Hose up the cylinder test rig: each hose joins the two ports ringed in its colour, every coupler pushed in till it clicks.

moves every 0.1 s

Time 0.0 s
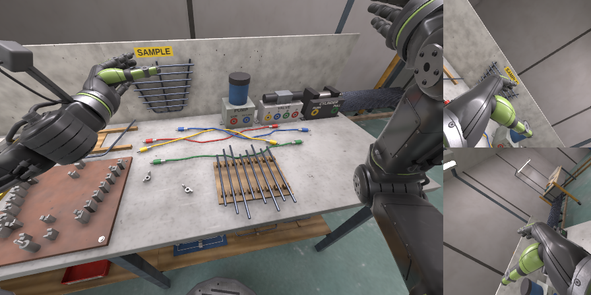C543 R558495345457487589590497543096t515488623i521606624m504606625r487607622l472604602e587571304 L455525353567487573574501432096t515512623i521394624m504394625r487393622l472396602e377563281

R501499499 L501499499
R501496499 L501496499
R501489498e500490500 L501489499e500491500
R501481498e500482500 L501480498e500481499
R501476498e500478500 L501475498e500476499
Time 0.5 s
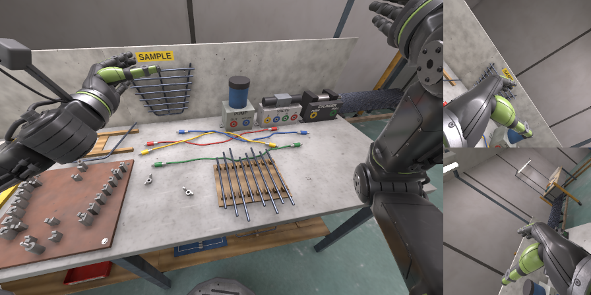C543 R558495345457487589590497543096t515488623i521606624m504606625r487607622l472604602e587571304 L455524353567487573574501432096t515512623i521394624m504394625r487393622l472396602e377564281

R501478499e500479499 L501477499e500477499
R501482499e501483499 L501482499e499481499
R501489499e501490499 L501489499e499489500
hold
hold
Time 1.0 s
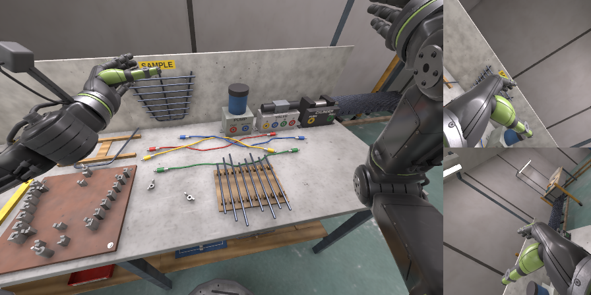C543 R558495346457487589590497543096t515488623i521606624m504606625r487607622l472604602e587571303 L455525353567487573574501432096t515512623i521394624m504394625r487393622l472396602e377563280

L500498498
hold
hold
Lm500503500
Li498500500m500520498r500513502l500503502
Li496500500m500547483r501546492l502524507
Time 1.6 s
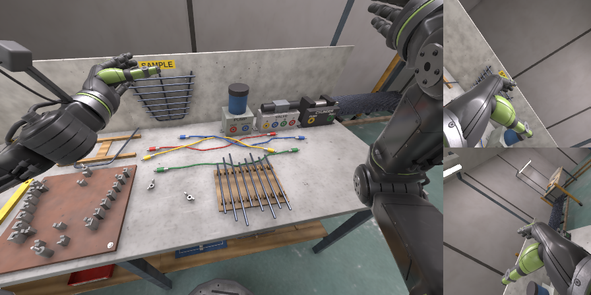C543 R558495346457487589590497543096t515488623i521606624m504606625r487607622l472604602e587571303 L455525353567487573574501432096t515512623i520394624m504406625r488401623l472397603e377563280

Li495500500m502556459r502561468l506556494
Lm502540454r502551450l507561465
Li498500500m502516466r501521456l504539454
Lr501505475l502511464
Ll500500487
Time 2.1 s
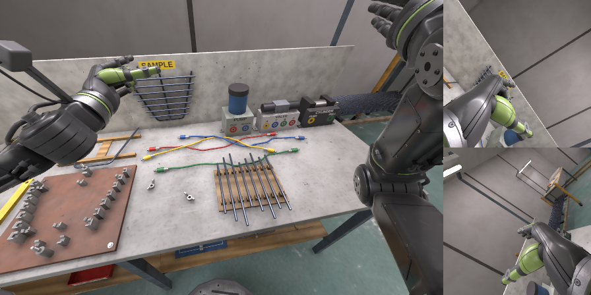C543 R558495346457487589590497543096t515488623i521606624m504606625r487607622l472604602e587571303 L455525353567487573574501432072t515512623i516395624m506456575r490460569l478462563e377563280

Lr501500496
Rm500497500 Lr500500498l501500498
Ri498500500m500480498r500487501l500497502 Lr500500498
Ri496500500m501453483r500460494l502476507
Ri495500500m502444459r502439468l506444494
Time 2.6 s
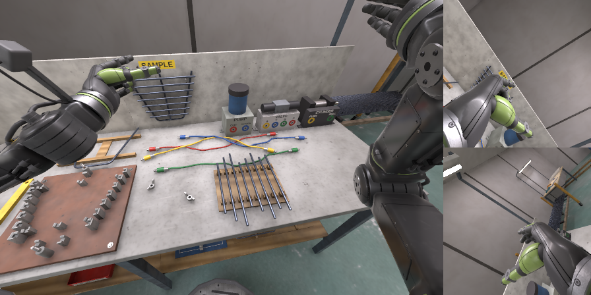C543 R558495346457487589590497543086t515488623i518605624m505572617r487579620l473590608e587571303 L455525353567487573574501432072t515512623i516395624m506456575r490460566l479462561e377563280

Rm502460454r503448451l507439465 Ll500499499
Ri498500500m501483466r502474452l504461454
Rr501495473l502489464
Rl500500488
Rr500500498l501500498
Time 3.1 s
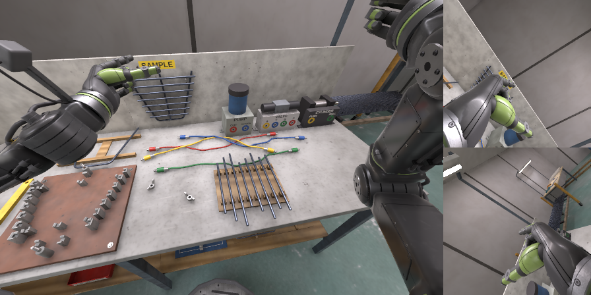C543 R558495346457487589590497543072t515488623i516605624m506543575r490540567l478538563e587571303 L455525353567487573574501432072t515512623i516395624m506456575r490460566l479461560e377563280

Rr500500499l501500498 Le503508503
Rl501500498 L502499499e507519507
Le511526509
Rl500500499 Le514529510
Le517531510
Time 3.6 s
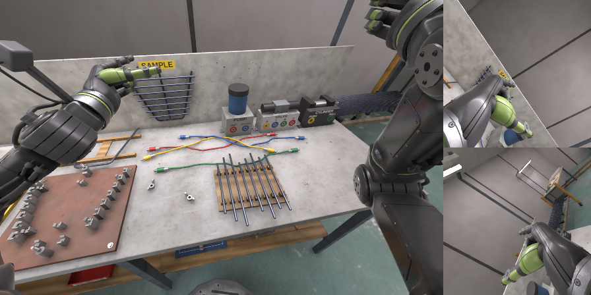C543 R558495346457487589590497543072t515488623i516605624m506543575r490540566l479538561e587571303 L455525353567487573573501432072t515512623i516395624m506456575r490460566l479461560e381572283

Le521533511
Rl500501499 L501498498e524533512
Le528535513
Le532534513
Le535532512
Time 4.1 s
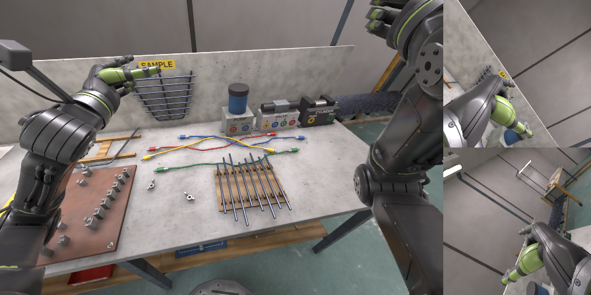C543 R558495345457487589590497543072t515488623i516605624m506543575r490540566l478539560e587571303 L455525353567487573574501432072t515512623i516395624m506456575r490460566l479461560e395590290

Le538529511
Le536525510
hold
R500499498 Le510505503
hold
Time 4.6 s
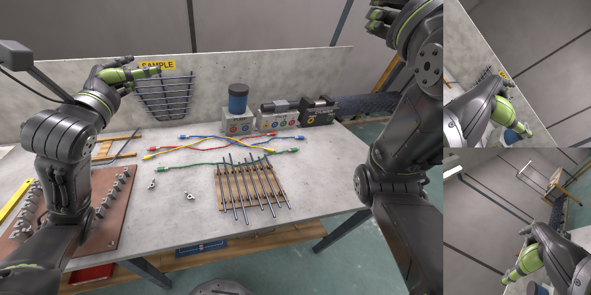C543 R558495346457487589590497543072t515488623i516605624m506543575r490540566l478539560e587571304 L455525354567487573574501432072t515512623i516395624m506456575r490460566l479461560e408600294

hold
hold
Rt500509501i499491501 L492507502499503503500t500491501i500509501
R499498498t500512501i500489501 L484515505498506507500t500488501i500511501
Rt500513501i500487501 L498497498501500499500t500487501i500513501 B500500500
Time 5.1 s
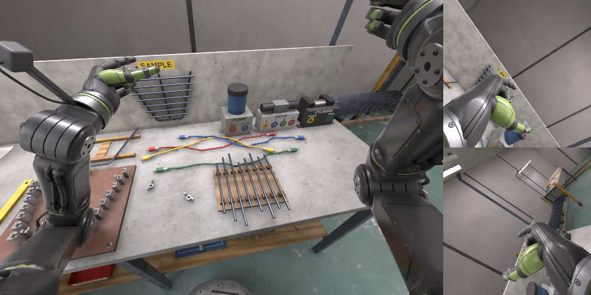C543 R558495345457486589590497543057t515497624i515596625m506543575r490540566l478539560e586571304 L455525354568488573573502432057t515503624i516404625m506456575r490460566l479461560e407600293

Rt500512500i500487500 L498497498t500488500i500513500
Rt500513500i500486500 Lt500487500i500514500
Rt500513500i500488500 Lt500487500i500513500
R499500500t500512500i500487500 Lt500488500i500513500
Rt500511500i500489500 Lt500489500i500511500
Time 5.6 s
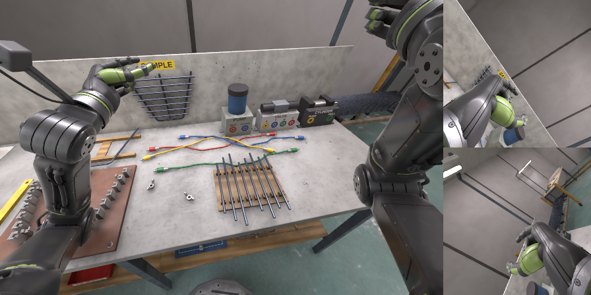C543 R558495345457487589590497543029t515515624i515576625m506543575r490540566l478539560e587571304 L455524354567487573573502432029t515485624i516424625m506456575r490460566l479461560e408600294

Rt500509500i500495500 Lt500491500i500505500
Rt500507500i500496500 Lt500496500i500502500
Rt501506499i501490499m500501499r500500499l500500499 Lt501487497i501516496m500500498r500500499l500500499
Rt500499500i500499500m500501500r501500500 Lt500498500i499502500m500501500r500499500l500501500
Rt501510498i501490498m500500499r500500499 Lt501484496i501515496m500500499r500500499l500500499
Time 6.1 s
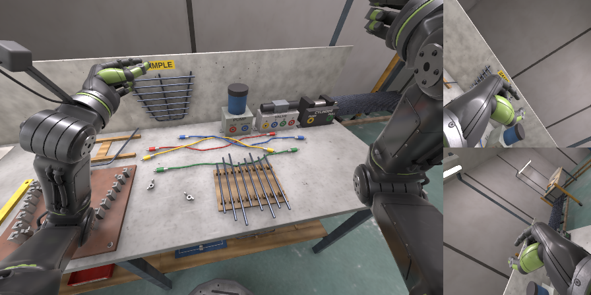C543 R558495345457487589590497543017t515524624i516568625m506544574r490540566l478539559e586571304 L455524354567487573573502432012t516473623i516435624m506457574r490460566l479461559e408600294

R499496500t500499500i499503500m500500501r500500501l501500500e500497500 L499497500t499502501i499496502m500500501r500500501l501500500e499497500
R499489500e500490500 L499490500t499504501i499495501e499490500
R500481500i499505501e500482500 L499481500t499509502l500500501e500482500
R501478498e500479500 L500477498e500478500
R501479497e500481499 L501479497i500498500e500480498
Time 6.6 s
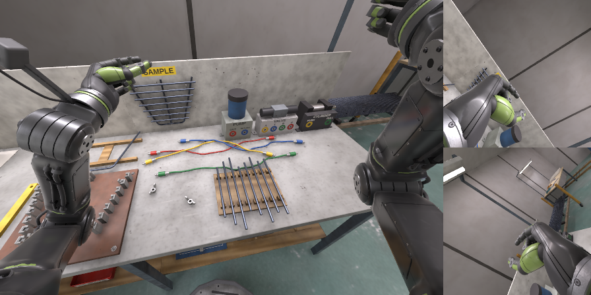C544 R558494345457487589590497543018t515524624i515570625m506544575r490540566l479539559e587571303 L455524353567487573573501432017t515476624i515431625m506456574r490460566l479461560e408601294

R500486498e500488499 L501486498e500487497
Le500495499
hold
hold
hold
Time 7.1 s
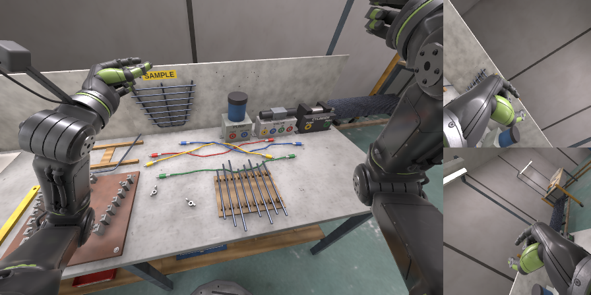C544 R558495345457487589590497543018t515524624i515570625m506544575r490540566l479539559e587570303 L455525353567487573573501432018t515476624i515430625m506456574r490460566l478461560e408600293

R501499498
R501499498
B501496501
B502491502
B503485503
B504479504
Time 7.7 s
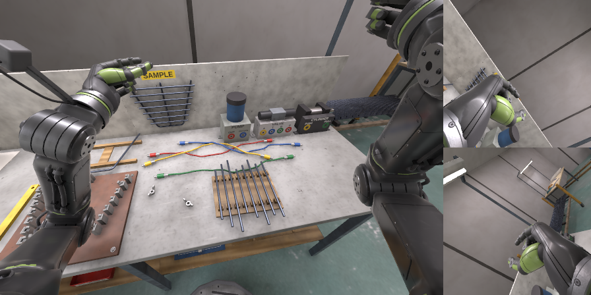C543 R559495345457487589590497543018t515524624i515570625m506544575r490540566l479539559e587571303 L455525353567486573573501432018t515476624i515430625m506456574r490460566l478461560e408600293

B505473506
B505468507
B506464508
B508460509
B509455510
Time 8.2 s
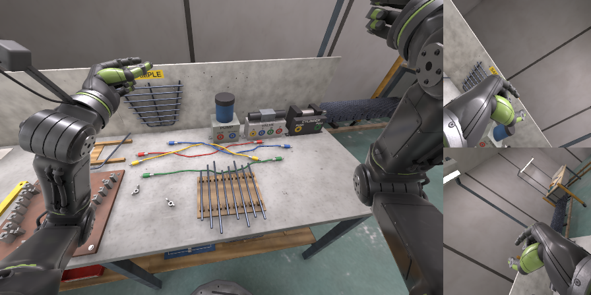C543 R558495345457487589590497543018t515524624i515570625m506544575r490540566l479539559e585571303 L455525353567486573573501432018t515476624i515430625m506456574r490460566l478461560e406600294

B509451510
B510447511
B511443512
B511440513
B511438513
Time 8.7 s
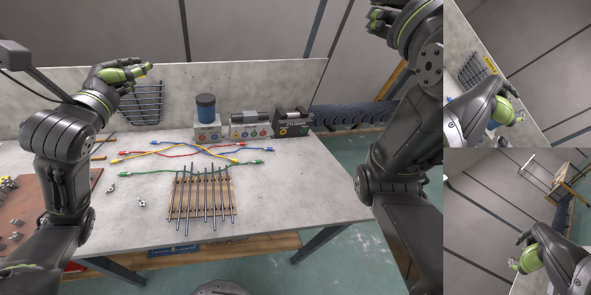C544 R559495345457487589590497543018t515524624i515570625m506544575r490540566l479539559e584571303 L455525353567487573573501432018t515476624i515430625m506456574r490460566l478461560e405600293

B512435514
B513433515
B514431515
L502499499 B514431515
B514429515
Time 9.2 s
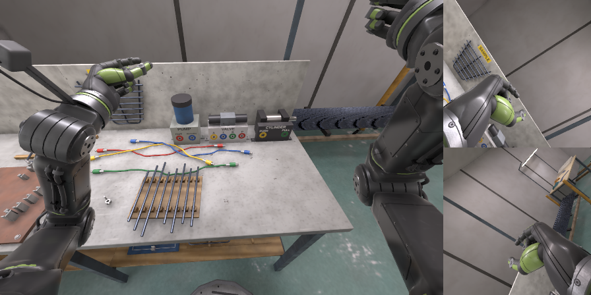C543 R558495345457487589590497543018t515524624i515570625m506544575r490540566l479539559e583570303 L455525353567487573573501432018t515476624i515430625m506456574r490460566l478461560e404600293

B513429515
B513429516
B514430516
B514430515
B513432514
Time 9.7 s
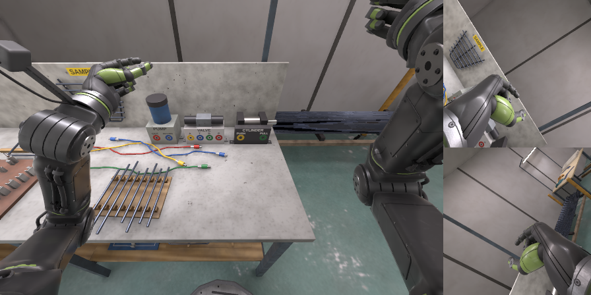C543 R558495345457487589590497543018t515524624i515570625m506544575r490540566l479539559e583570303 L455525353567487573573501432018t515476624i515430625m506456574r490460566l478461560e404600293

B512434514
B512437514
B512439513
B511443512
B510446512
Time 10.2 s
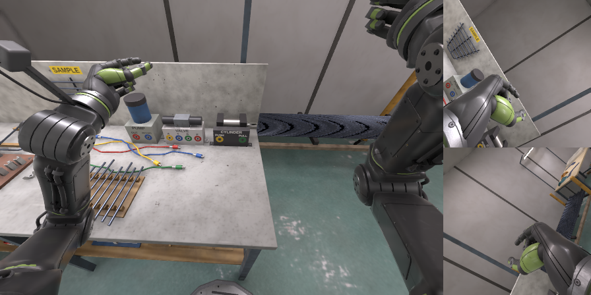C544 R558495345457487589590497543018t515524624i515570625m506544575r490540566l479539559e583570303 L455525353567487573573502432018t515476624i515430625m506456574r490460566l478461560e405600293

B509449511
B509453510
B508458509
B507463508
B506468507
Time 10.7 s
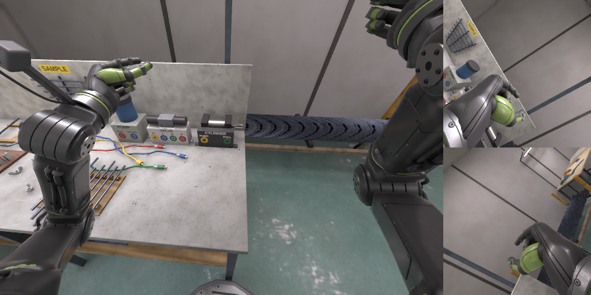C544 R558495345457487589590498543018t515524624i515570625m506544575r490540566l479539559e584570303 L455525353567487573573502432018t515476624i515430625m506456574r490460566l478461560e405600293

B505473506
B504477505
B503483504
B502489503
B501495501
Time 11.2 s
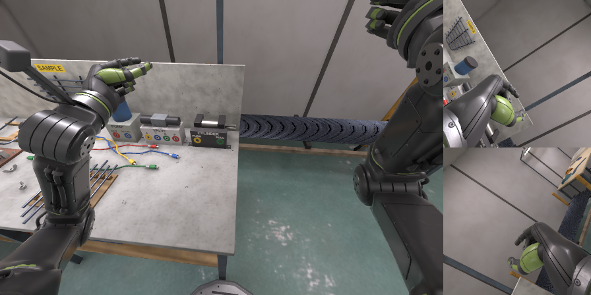C544 R558495345457487589590498543018t515524624i515570625m506544575r490540566l479539559e585570303 L455525353567487573573502432018t515476624i515430625m506456574r490460566l478461560e407600293

hold
hold
hold
hold
hold
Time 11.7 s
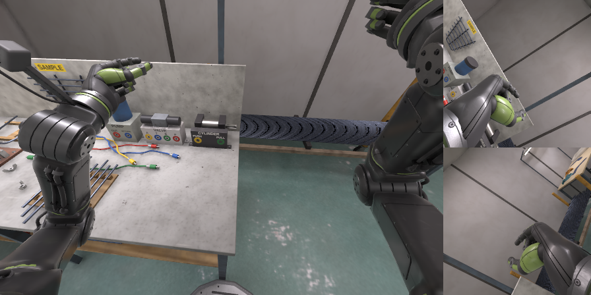C544 R558495345457487589590497543018t515524624i515570625m506544575r490540566l479539559e587570303 L455525353567487573573501432018t515476624i515430625m506456574r490460566l478461560e408600293

L495508502499503503500
L486518506497506507500
L477526509496509510500
L473531510496511511500
L472534511496511512500
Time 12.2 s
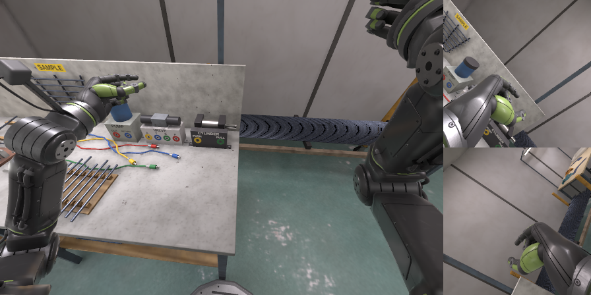C543 R558495345457487589590497543018t515524624i515570625m506544575r490540566l479539559e587570304 L445538358578502562562508422018t515476624i515430625m506456574r490460566l478461560e395602277

L473535512495511513500
L474534512495512513500
L475534512495512513500
L474534512495511513500
L474534512496511512500
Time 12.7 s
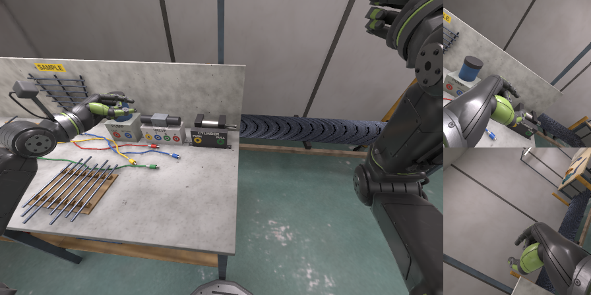C543 R558495345457487589590497543018t515524624i515570625m506544575r490540566l479539559e587571304 L431558364586527544542513410018t515476624i515430625m506456574r490460566l478461560e380590260

L474534512496512513500
L475535512495512513500e499493509
L476534512495512513500
L477534512495512513500
L476534512496512514500
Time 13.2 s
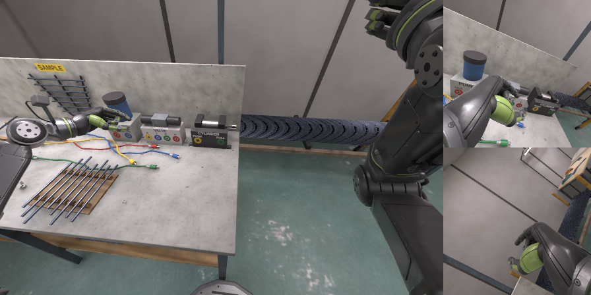C543 R558495345457487589590497543018t515524624i515570625m506544575r490540566l479539559e587571303 L417578371584549521518511402018t515476624i515430625m506456574r490460566l478461560e379586265

L476535512496512514500
L476534512495511513500
L476534512495511513500
L476534512495511514500
L477532511496511513500
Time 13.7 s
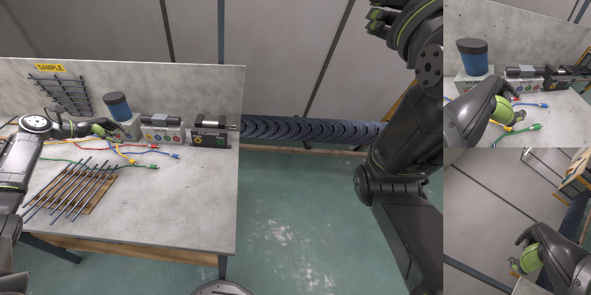C544 R558495345457487589590497543018t515524624i515570625m506544575r490540566l479539559e587571303 L403598377572569499495504400018t515476624i515430625m506456574r490460566l478461560e385583281

L482526509497509511500
L487519506497506508500
L493509502498503505500
hold
hold
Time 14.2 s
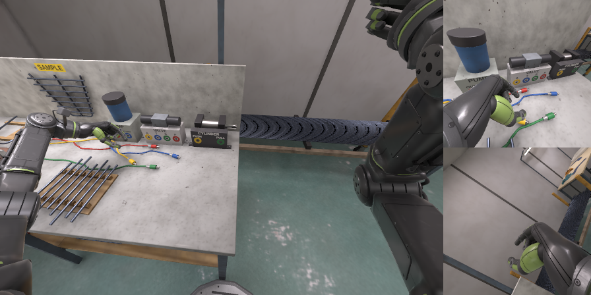C544 R558495345457487589590497543018t515524624i515570625m506544575r490540566l479539559e587571303 L398606380565576491486500401018t515476624i515430625m506456574r490460566l478461560e390579291

hold
L501499499
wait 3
R501499498
hold
L501497498
L502496497
hold
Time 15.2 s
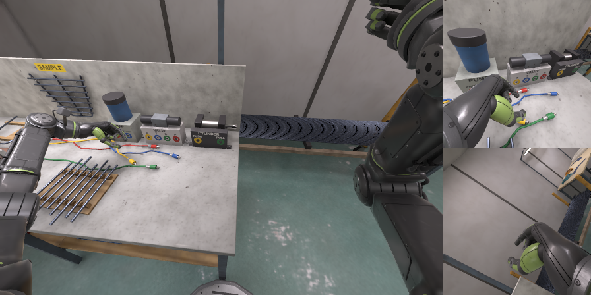C544 R558495345457487589590497543018t515524624i515570625m506544575r490540566l479539559e587571303 L398605379565576491487500401018t515476624i515430625m506456574r490460566l478461560e389579290

hold
hold
L508503494500503499500t500497500i500502500
L516508488500506497500t501486497i501512497m500500498r500500498l501500498
L523515484500507498500t501493499i501505499m500500499r500500499l500500499
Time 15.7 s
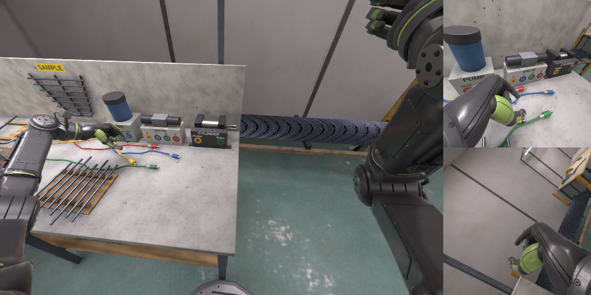C544 R558495345457487589590497543018t515524624i515570625m506544575r490540566l479539559e587571303 L401607377566574488482500402013t515473624i515433625m506456574r490460566l479461560e389581289

L528519484500507500500t502484496i502515496m500500498r500500497l500500498
L531522486501504504500t500506502i499495502m500500501r500500501l500500501
L530521488502502507500
L525517490502500507500m500500502
L518512493501500505500
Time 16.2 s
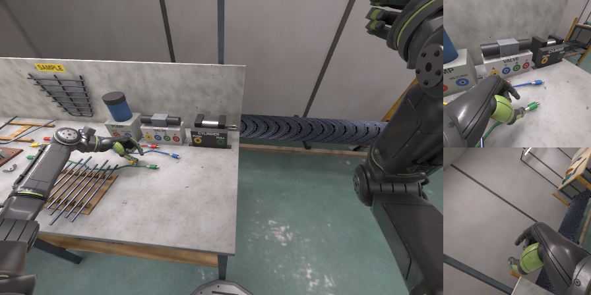C544 R558495345457487589590497543018t515524624i515570625m506544575r490540566l479539559e587571303 L416618371559579485476500403012t515472624i515434625m506456574r490460566l479461560e388590280

L510507496501500503500
hold
hold
hold
hold
L507502497499494505500
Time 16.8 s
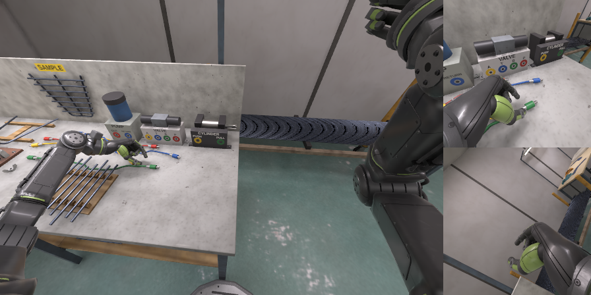C544 R558495345457487589590497543018t515524624i515570625m506544575r490540566l479539559e587571303 L418620370557581486476500403013t515473625i515433625m506456575r490460566l479461560e388591279

L513507495498489509500
L513512495499490508500
L509516496500493505500t500493500i500505500e497502492
L504518498e500504496
L501516499t500493500i500505500
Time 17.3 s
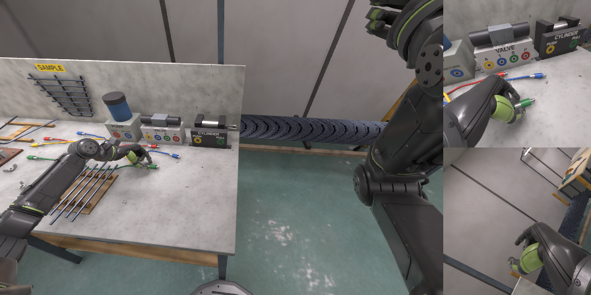C543 R558495345457487589590497543018t515524624i515570625m506544575r490540566l479539559e587570304 L422628369550586492490497401007t515469625i515437626m506456574r490460566l479461560e385592274

L501510499t500494500i501505500
Lt500495500i501505500
L502501498t500500499i501505500
Lt500496499i500504499
Lt501491497i501508497m500500498r500500498l500500498
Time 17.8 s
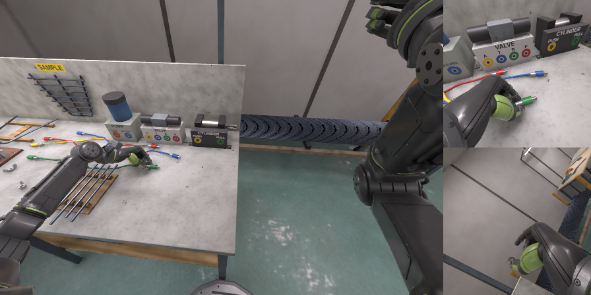C543 R558495345457487589590497543018t515524624i515570625m506544575r490540566l479539559e587570304 L422630369550586493490497400002t515466625i516441626m506456574r490460566l479461560e386593273

Lt501485495i501511495m500500497r500500497l501500497
Li502512495
L501500498i502512496m500500497r500500497l501499497
Lm500500497r500500497
Lm500500497l501500498
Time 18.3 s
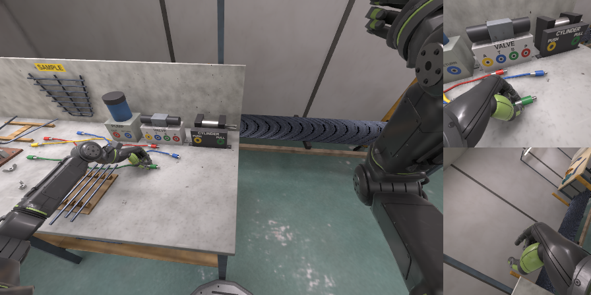C543 R558495345457487589590497543018t515524624i515570625m506544575r490540566l479539559e587570303 L422630369550586493490497401000t515463624i516441625m506456570r490460562l479460556e386593273

L502498499m500500497r500500497l500500498
L504490505
L506480514t501489497i501511497m500500497r500499497l500500498
L510472527501503501500t501493498i501507498m500500497l500499498
L515469535502506502500t501495498i501506498m500500497
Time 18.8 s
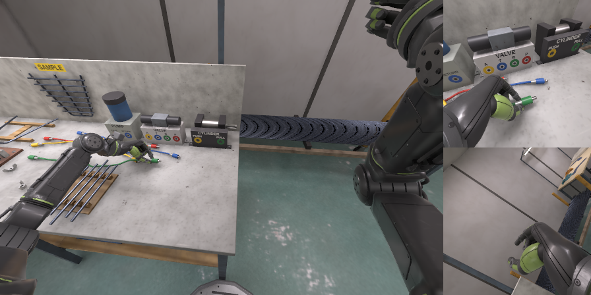C543 R558495345457487589590497543018t515524624i515570625m506544575r490540566l479539559e587570304 L425624375549587492489497401000t515464624i516441626m507456566r490459558l479460553e389591281

L524468536502506501500t501493498r499498500
L533470531501503498500l500499500
L541474520499498495500t501491498i501507498
L547477509497495492500t501493498i501505498m500500501
L552481502497494491500t501494498
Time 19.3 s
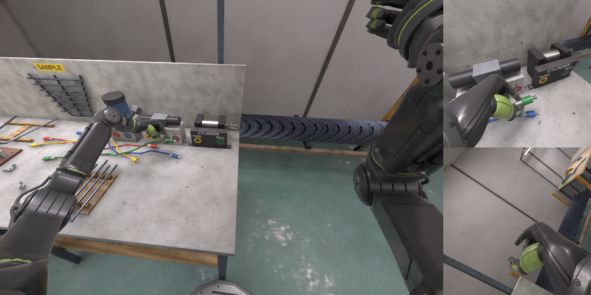C544 R558495345457487589590497543018t515524624i515570625m506544575r490540566l479539559e587570303 L443610389554583490486497401000t515464624i516441625m507456565r490458558l478459552e401588297

L554484499498493492500l501501501
L554489495497491494500
L554493493496489495500t501493498i501507498
L556496491496487497500t501491498i501508498m500500499r500500499l500499499
L555498489496487498500t501490497i501510497
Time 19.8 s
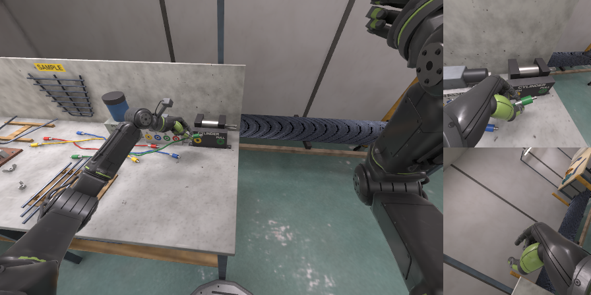C544 R558495345457487589590497543018t515524624i515570625m506544575r490540566l479539559e587570303 L472605387564577495504491400000t515464624i516441625m507456565r490458558l479459553e410593300

L555500488495487498500t501492498i501508498m500499498r500500498e526508509
L555501488495487498500t501493498i501507498l500500499e530507510
L555501488496487498500t501494498i501506498m499500500r500500499
L554501487496487498500m500501501r500500501l501501501
L554501485495487499500m500501502
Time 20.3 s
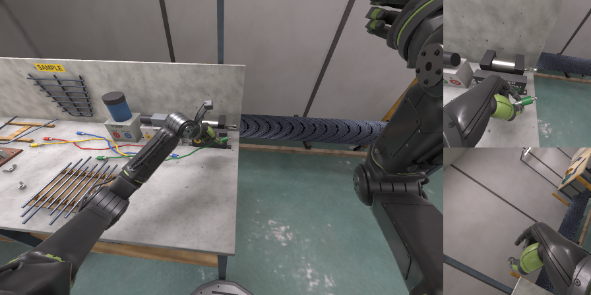C544 R558495345457487589590497543018t515524624i515570625m506544575r490540566l479539559e586570303 L501606381567574505526482405001t515464624i516441625m506455564r490458557l478459551e427598305

L553502482495486499500t502494498
L552502479494484499500
L551503477494483498500e549502502
L550503476494483498500t502493498r500500501e550499500
L548504474494482499500t502494499e548494500
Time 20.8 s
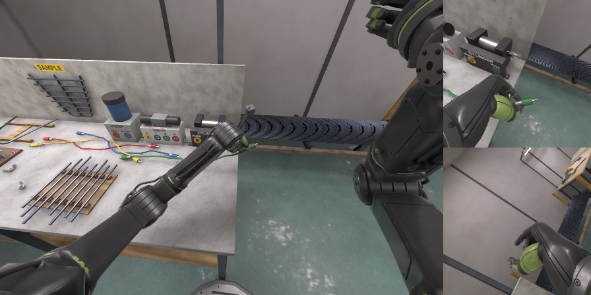C544 R558495345457487589590497543018t515524624i515570625m506544575r490540566l479539559e586570303 L529608371566574516552471419000t514464624i516441625m507456566r490458558l479459553e452600306

L538503476494482499500t503493498i501507498e538487503
L527502480493482498500e528484505
L509502487493482497500e514485507
L493502492494482497500t503495499i501506499e501487509
L474502499494482497500t503494498i501507498e485487512
